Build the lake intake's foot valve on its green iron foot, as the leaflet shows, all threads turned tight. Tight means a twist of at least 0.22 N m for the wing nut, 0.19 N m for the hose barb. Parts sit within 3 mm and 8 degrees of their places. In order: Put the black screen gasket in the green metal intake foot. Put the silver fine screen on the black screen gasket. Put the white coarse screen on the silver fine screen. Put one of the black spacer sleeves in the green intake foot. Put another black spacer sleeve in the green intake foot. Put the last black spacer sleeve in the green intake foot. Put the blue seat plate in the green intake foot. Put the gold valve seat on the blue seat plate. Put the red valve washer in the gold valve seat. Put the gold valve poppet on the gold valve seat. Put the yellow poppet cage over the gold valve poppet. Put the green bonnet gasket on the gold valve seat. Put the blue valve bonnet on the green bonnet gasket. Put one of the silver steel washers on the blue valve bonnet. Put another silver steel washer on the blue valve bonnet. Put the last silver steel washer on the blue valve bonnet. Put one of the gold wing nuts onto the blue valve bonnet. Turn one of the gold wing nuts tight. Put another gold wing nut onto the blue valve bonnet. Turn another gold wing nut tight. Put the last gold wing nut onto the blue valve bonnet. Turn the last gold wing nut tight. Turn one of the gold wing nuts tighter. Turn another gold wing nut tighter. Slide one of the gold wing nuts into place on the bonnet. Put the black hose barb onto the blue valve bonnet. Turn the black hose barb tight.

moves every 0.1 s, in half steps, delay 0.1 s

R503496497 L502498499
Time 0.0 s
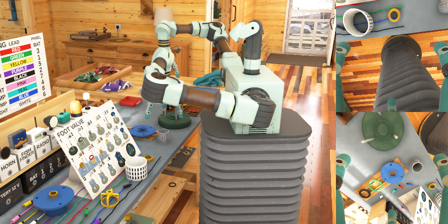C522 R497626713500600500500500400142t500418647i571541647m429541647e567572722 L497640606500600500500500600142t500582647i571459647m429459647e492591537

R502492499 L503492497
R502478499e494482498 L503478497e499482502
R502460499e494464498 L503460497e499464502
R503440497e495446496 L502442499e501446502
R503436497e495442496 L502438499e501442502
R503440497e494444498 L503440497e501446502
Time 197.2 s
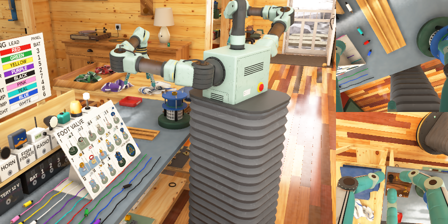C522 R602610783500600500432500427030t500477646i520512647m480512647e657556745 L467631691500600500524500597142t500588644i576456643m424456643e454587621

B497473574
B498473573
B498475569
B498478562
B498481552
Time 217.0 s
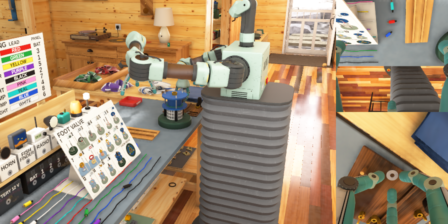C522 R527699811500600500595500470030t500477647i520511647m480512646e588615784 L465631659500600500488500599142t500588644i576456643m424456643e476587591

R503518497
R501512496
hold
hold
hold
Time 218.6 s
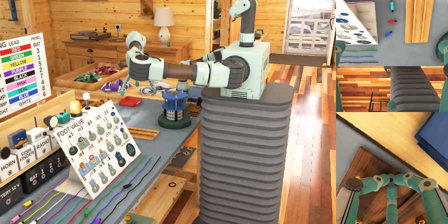C522 R527702810500600500595500470010t500487644i511506644m489506644e588616784 L465631659500600500488500599142t500588644i576456643m424456643e476587591

R501472498
R502470499
R502474499
R503480497
R501486496
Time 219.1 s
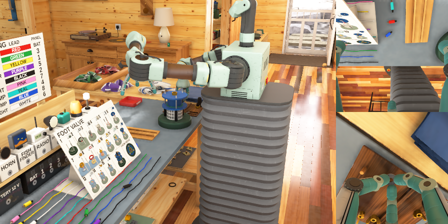C522 R527697811500600500595500470010t500487644i511506644m489506644e589614785 L465631659500600500488500599142t500588644i576456643m424456643e476587591

hold
hold
hold
R502480494
R500462492
R499430481
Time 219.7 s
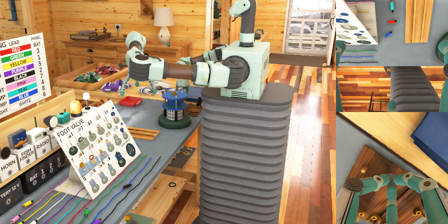C522 R527696810500600500595500470010t500487644i511506644m489506644e589613785 L465631659500600500488500599142t500588644i576456643m424456643e476587591

R497408466
R494396442
R490398420
R487408400
R486420390e499462502
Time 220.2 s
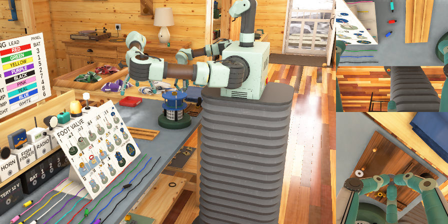C522 R526679802500600500595500470010t500487644i511506644m488506644e594605787 L465631659500600500488500599142t500588644i576456643m424456643e476587591

R486432383
R485438379
R484442377
R484442377
R484442377
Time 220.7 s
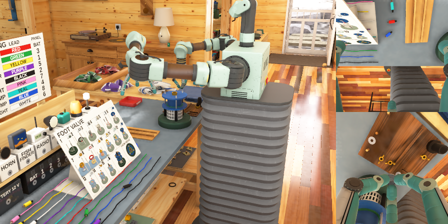C522 R522663776500600500595500470010t500487644i511506644m488506644e591597787 L465631659500600500488500599142t500588644i576456643m424456643e476587591

R484442377500500500500
R484442377
R484442377
R484442377
R484442377
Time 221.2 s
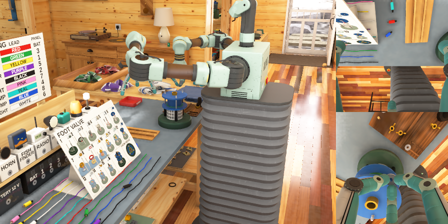C522 R519653752500600501595501470010t500487644i511506644m488506644e582594784 L465631659500600500488500599142t500588644i576456643m424456643e476587591

R485450375
R485464375
R486494385
R489524403
R492546433
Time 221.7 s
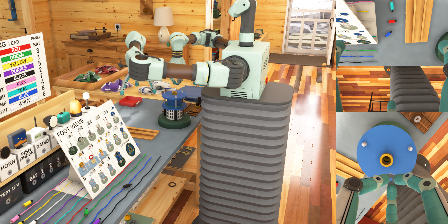C522 R515645724500600501595500470010t500487644i511506644m488506644e561591775 L465631659500600500488500599142t500588644i576456643m424456643e476587591

R497550462
R501542484
R502528494
R502514499
hold
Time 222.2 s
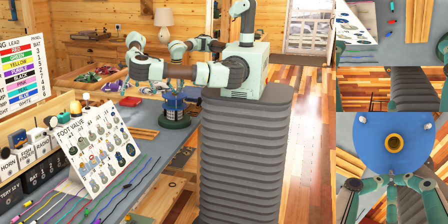C522 R514653718500600500595500470010t500487644i511506644m488506644e557597773 L465631659500600500488500599142t500588644i576456643m424456643e476587591

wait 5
R502498501
hold
hold
hold
hold
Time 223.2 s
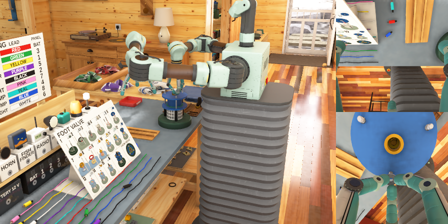C522 R514654718500600500595500470010t500487644i511506644m488506644e557597773 L465631659500600500488500599142t500588644i576456643m424456643e476587591

R502498499502500501500
R502500499
R502500499503500503500
R502500499503500503500
R502500499503500503500
R502500499504500501500
R502504499
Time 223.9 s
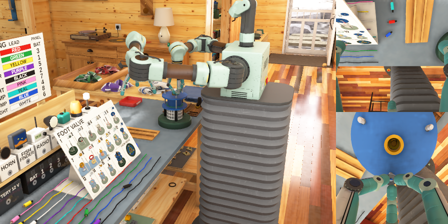C522 R514655718498600502595502470010t500487644i511506644m488506644e557597773 L465631659500600500488500599142t500588644i576456643m424456643e476587591

R501506498
R502510499
R502510499
R502510499
R502510499
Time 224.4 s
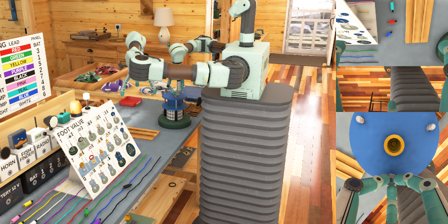C522 R514656718498600503595503470010t500487644i511506644m488506644e557598773 L465631659500600500488500599142t500588644i576456643m424456643e476587591

R502510499
R502508499
hold
R502502499
hold
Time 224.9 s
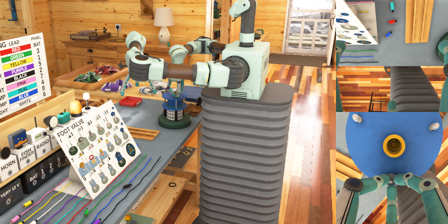C522 R514659718498600503595503470010t500487644i511506644m488506644e557600773 L465631659500600500488500599142t500588644i576456643m424456643e476587591

hold
hold
R502496499m503499498
Rt500499500i500500499m501500500
Rt500494501i505503501m495503501
R502492499t500491502i509505502m492505502
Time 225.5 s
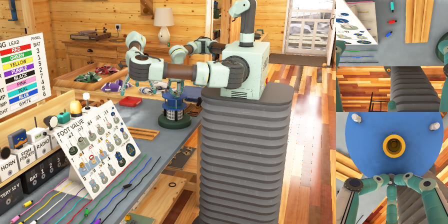C522 R514659718498600503595503470010t500486645i511506644m489506644e557600773 L465631659500600500488500599142t500588644i576456643m424456643e476587591

R501478498t500492502i509505503m491505502
R501460502t500495501
R499436516500494500500
R497422539500486500500
R492434569500474500500
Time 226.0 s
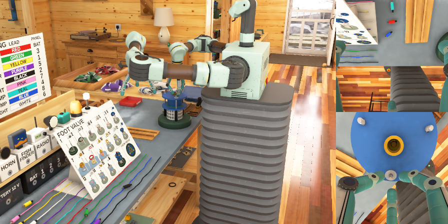C522 R514654719498600503596503471030t500477647i520511647m480511646e557596773 L465631659500600500488500599142t500588644i576456643m424456643e476587591

R489462595500462500500
R488498613499456498500
R486522621499454498500
R485538623501452498500
R485542623501452498500
